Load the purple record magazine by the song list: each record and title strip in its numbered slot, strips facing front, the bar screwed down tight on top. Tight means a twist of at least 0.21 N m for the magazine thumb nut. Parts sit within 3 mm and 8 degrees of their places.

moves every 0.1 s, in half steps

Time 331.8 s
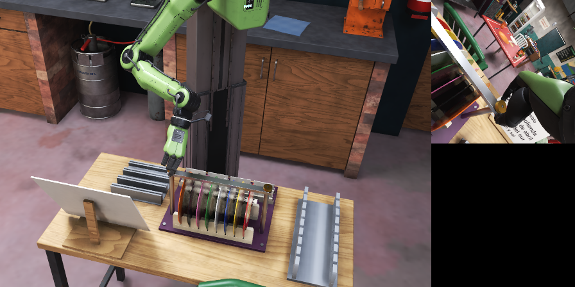C537 R471740531472596501496500400016t515525624i515568625m506543574r490541566e436687611

Rt500503500i500495500
Rt500503500i500495500
Rt500503500i500497500
Rt501508498i501491497m500500499
Rt502521494i503478492m500500497r500500497
Rt504532487i506468485
Rt504532487i506468485m500500497r500500497
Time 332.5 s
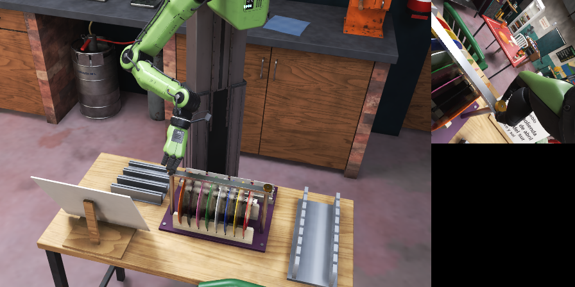C537 R471740531472596501496500400010t515528624i515564625m506544572r490541563e436687611

R500498500499504497500t504533487i506467485m500500497r500500497
R503496499500510496500m500500497
R505496498500516496500m500500497r500500497
R507496499499516493500t505531487m500500497r500501497
R507498499499516493500
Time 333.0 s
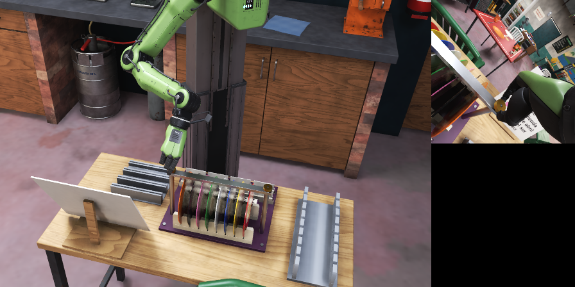C537 R470740531476597503485500401008t512530624i516562625m507544567r490541559e437687611

R505496498499516493500i505470485m500500497r500501497
R505496498498514495500
R507496499499508497500t509532486m500500497r500501498
R507496499499506497500
R507496499499506497500
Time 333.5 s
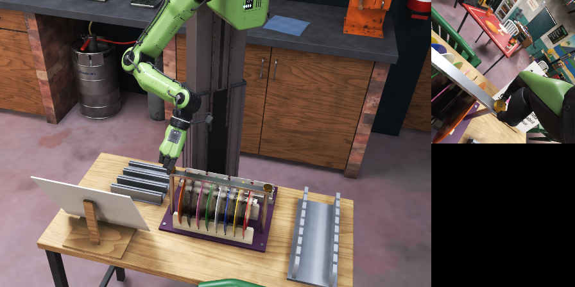C537 R470740531480598505476500403008t511530623i516562625m507544564r490543556e438688610

R507496499499504497500t510532486i505471486m500501499
R507496499499504497500
R507496499499506497500
R508496497499506497500
R508496497499506497500
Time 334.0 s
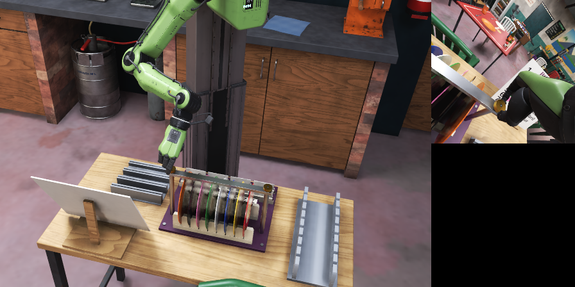C537 R470740531482598505471500404008t511530623i516562624m507545563r490543556e438688610

R508496497499506497500t512531486
R508496497499506497500
R508496497497506496500
hold
R508496497499504497500
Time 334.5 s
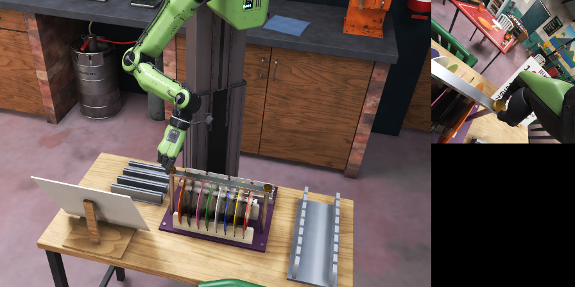C537 R470740531484599505467500406007t511531623i516562624m507545563r490543556e438688610

R508496497499506497500
R510496498499506497500
R510496498499506497500t513531486
R508496497497506496500
R508496497497506496500
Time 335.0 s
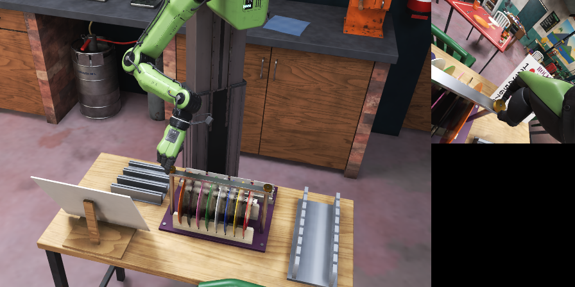C537 R470740531487599505462500407007t511531623i516562624m507545563r490543556e438688610

R511496496499506497500
R511496496499508497500t514531486i505471487
R509496495497508496500
R511496496497506496500
R511496496499506497500t516531486
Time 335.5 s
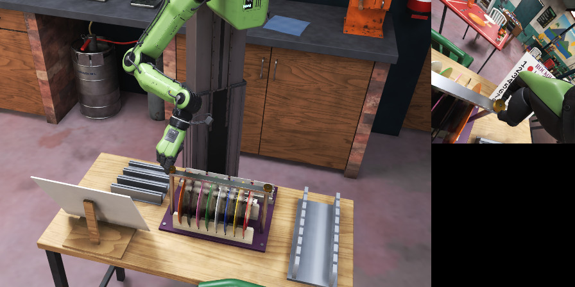C537 R469740532489599505457500410007t511531623i517562625m507545563r490543556e439689609

R511496496499506497500
R511496496497506496500
R511496496497506496500
R511496496497506496500
R511496496497506496500t517531485i505471486
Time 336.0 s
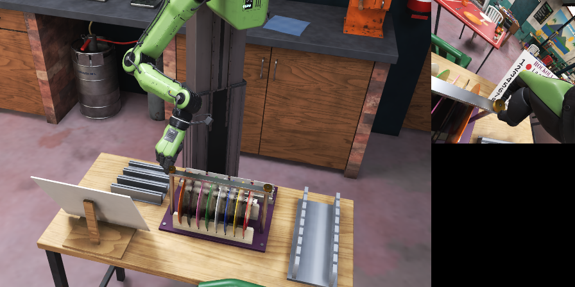C537 R469740532491599504453500412007t511531623i517562625m507545563r490543556e439689609

R511496494499506497500
R511496494499508497500
R512494493497506496500t507529488i506470486
R517494488495504496500
R518494486495506496500
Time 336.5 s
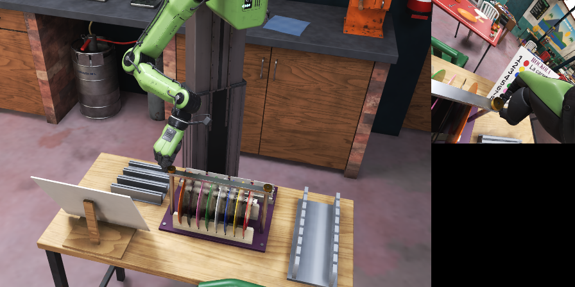C537 R468740533493600505448500415000t510538621i516558624m507545563r490543556e439689610

hold
hold
R505500498500500500500
hold
R512498497t507516493i505473486
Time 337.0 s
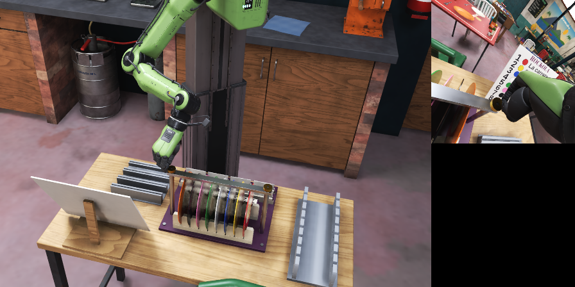C537 R467741532492600505446500416000t512551616i517553622m507545563r490543556e438688609

hold
Rt506511495i505474487
Rt507512495i506473486
Rt507512494i506472485
Rt507510494i506474486
Rt506498499i504486493m500500502r500499502
